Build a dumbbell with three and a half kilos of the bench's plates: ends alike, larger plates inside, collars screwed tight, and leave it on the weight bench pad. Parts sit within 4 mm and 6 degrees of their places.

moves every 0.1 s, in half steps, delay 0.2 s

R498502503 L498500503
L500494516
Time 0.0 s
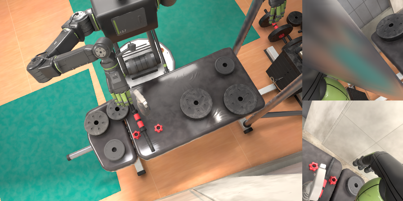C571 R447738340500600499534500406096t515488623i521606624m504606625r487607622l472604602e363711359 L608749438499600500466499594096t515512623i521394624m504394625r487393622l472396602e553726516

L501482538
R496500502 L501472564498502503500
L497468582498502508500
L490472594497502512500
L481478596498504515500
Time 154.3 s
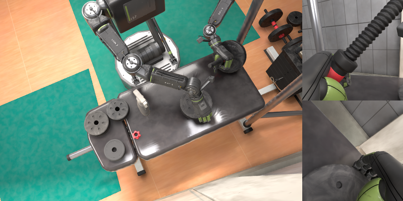C571 R535810337493599509557511419068t515505625i521588625m504588625r488584621l472585609e451753378 L561792381498567426427550547017t509494626i520462568m506462570r492472568l481471569e579751492

hold
Rm501485498
R499498502498500499500
R495484506490500494500
R490470512480500486500
R487460518474500481500
R486458522471500478500
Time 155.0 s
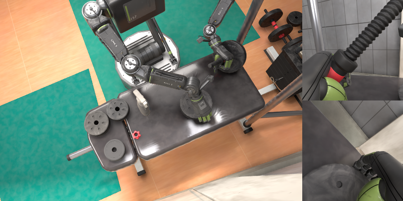C571 R534810337495600506558507419067t516506625i521588625m504588625r488584621l472584609e448753376 L562792381498567426427550547017t509494626i520462568m506462570r492472568l481471569e579751492

R487458525468500479500
R487460525468500479500
R485464527470500477500e463500485
R483466530470498477500
R481468531468498479500t501546489
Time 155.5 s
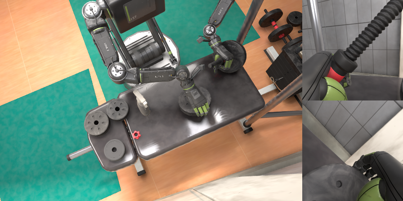C571 R531799340514597479556475421067t516506625i521588625m504588625r488584621l472584609e433753368 L561792381498567426427550547017t509494626i520462568m506463570r492472568l481471569e579751493

R480472533468500479500
R480474533468500479500
R478478536468500479500
R478482536468500479500e484518500
R476484538468498479500e490518502
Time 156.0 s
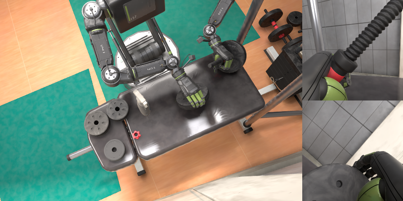C571 R527790347533582453547443433067t516506625i521588625m504588625r488584621l472584609e425757366 L561792381498567426427550547017t509494626i520462568m506463570r492472568l481471569e579751493

R475488539468498479500e489522504
R475492539468500479500e495524506
R475496539468500479500t500546489e498526509
R475498539468500479500e499528510
R475502539468500479500e502526510
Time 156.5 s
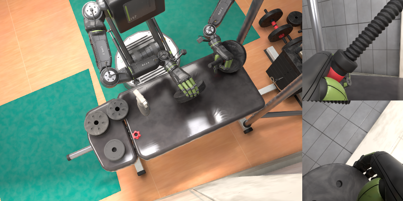C571 R521784356547557433533418454067t516506625i521588625m504588625r488584621l472584609e421763367 L561792381498567426427550547017t509495626i520462568m506463570r492472568l481471569e579751492

R476506538470500480500
R477508533471500481500
R481508529476500485500
R492508516485500493500e499520510
R499506504
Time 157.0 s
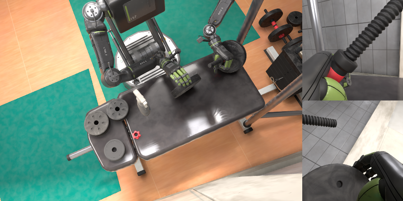C571 R514782365556525421514403479067t515506624i521588625m504588625r488584621l472584609e421770370 L561792381498567426427550547017t509494626i520462568m506462570r492472568l481471569e579751492

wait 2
Rt500535494i500478498m501488498r500494500
Rt500512500i500493500m500496500r500498500
Rt500499500i500501500m500501500r500501500l500501500
Rt500497500i500503500m500503500r500503500l500504500
Rt500496500i500505500m500505500r500505500l500505500
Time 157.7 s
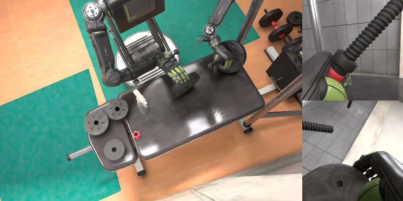C571 R513782368557518420511402485068t515505624i521588625m504588625r487584621l472584609e421773371 L561792381498567426427550547017t509495626i520462568m506462570r492472568l481471569e579751492

Rt500490499i500510500m500511500r500511500l501508498
Rt500493500m500509500r500510500l501507498
Rt499497500i500501500m500502500r500506500l500507497
Rt499502501m500497500
hold
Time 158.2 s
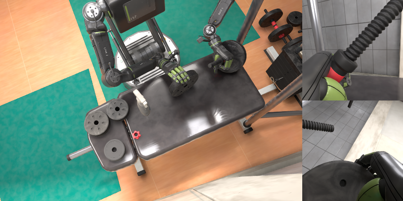C571 R513782367557519420511402485089t516495624i521599625m504599625r487595621l473593608e421773371 L561792381498567426427550547017t509494626i520462568m506463570r492472568l481471569e579751492

R499500507t500502500
R486496522502500501500e485518506
R476492538505500504500t500502500e470536511
R484486526515502510500e470528508
R499478504524502518500
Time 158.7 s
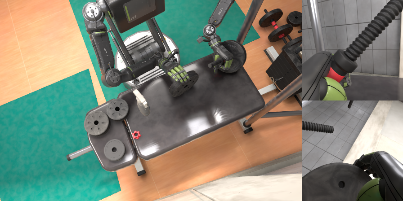C571 R511782369557519420512402485084t515497624i521596625m504596625r487597621l472597606e420774371 L561792381497567426427550547017t509494626i520462568m506463570r492472568l481471569e579751492

R508476491529500522500
R509478489530500520500
R509482492530500520500
R507488495529500522500e507472488
R505494497529500522500e507474488
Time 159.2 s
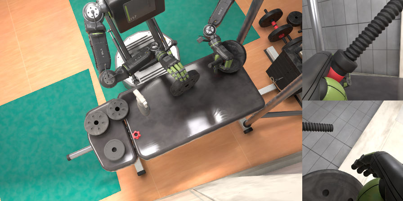C571 R510777370551545427526411463083t515498624i521596625m504596625r487597621l472597606e416775371 L561792381498567426427550547017t509494626i520462568m506463570r492472568l481471569e579751492

R507496495529500522500
R507500495529500522500
R507500495530500520500
R504504495532502521500e514478493
R504508495530502523500
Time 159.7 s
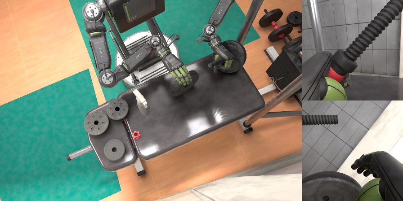C571 R511776369540573444542431441083t515498624i521596625m504596625r487597621l472597606e418770369 L561792381498567426427550547017t509494626i520462568m506463570r492472568l481471569e579751492

R505510497529500522500e515468492
R505510497529500522500
R504510495529500522500
R503512497532500521500
R504514498532500521500
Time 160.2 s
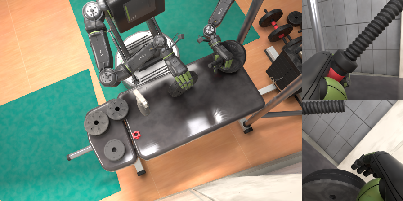C571 R512779368522592467553461425083t515498624i521596625m504596625r487597621l472597606e422764367 L561792381498567426427550547017t509494626i520462567m506463570r492472568l481471569e579751492

R504514498529500522500
R504512498524500518500
R503510500520500514500
R502506501511500509500
hold
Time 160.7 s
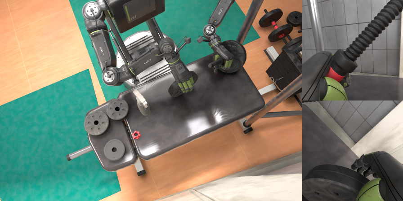C571 R512783368503600495558494419083t515498624i521596625m504596625r487597621l472597606e427762368 L561792381498567426427550547017t509495626i520462567m506463570r492472568l481471569e579751492

hold
Rt500505500i500495500m500495500r500495500l500488503
Rl500486503
Rt500505500i500495500m500495500r500495500l500488502
Rt500504500i500495500m500495500r500495500l500492501
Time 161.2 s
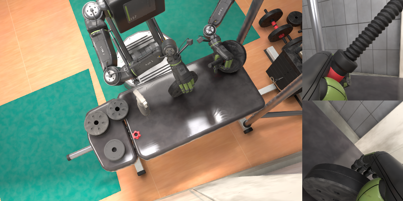C571 R512783368500600500558500419078t515501624i521593625m504593625r487594621l472590608e428761368 L561792381497567426427550547017t509494626i520462568m506463570r492472568l481471569e579751493

Rt500504500i500495500m500495500r500495500l500493500
Rt500504500i500495500m500495500r500495500l500494500
Rt500504500i500495500m500495500r500495500l500495500
Rt500504500i500495500m500495500r500495500l500494500
Rt500504500i500495500m500495500r500495500l500494500
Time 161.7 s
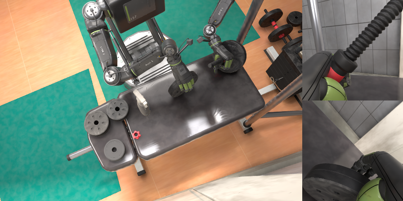C571 R512783368500600500558500419064t515507624i521586625m504586625r487586621l472577609e428761368 L561792381498567426427550547017t509494626i520462568m506463570r492472568l481471569e579751493

Rt500505500i500495500m500495500r500495500l500495500
Rt500505500i500495500m500495500r500495500l500495500
Rt500505500i500495500m500495500r500495500l500495500
Rt500505500i500495500m500494500r500495500l500495500
Rt500505500i500495500m500495500r500495500l500495500
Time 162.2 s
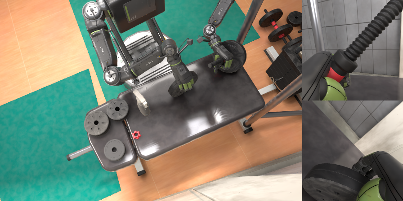C571 R512783368500600500558500419049t515514624i521578625m504578626r487578621l472568609e428761368 L561792381498567426427550547017t509494626i520462568m506463570r492472568l481471569e579751493

Rt500505500i500495500m500494500r500495500l501495500
Rt500505500i500495500m500494500r500495500l501500500
Rt500499500i500495500m500494500r500495500
Rt500499500i500495500m500494500r500495500
Ri500495500m500494500r500495500
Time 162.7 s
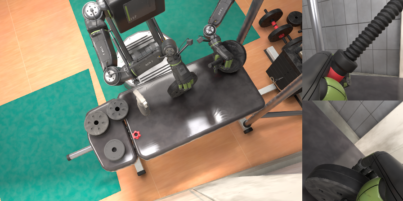C571 R512783368500600500558500419036t515519625i521570625m504569626r487570622l472565609e428761368 L561792381497567426427550547017t509494626i520462568m506463570r492472568l481471569e579751493

Rt500503500i500499500m500499500r500493500
Rt501521496i500492498m500495498r500495500l500499500
Rt503538488i500484494m501491496r501496499l500498500
Rt505546481i499477491m501487494r501492497
Rl500497499
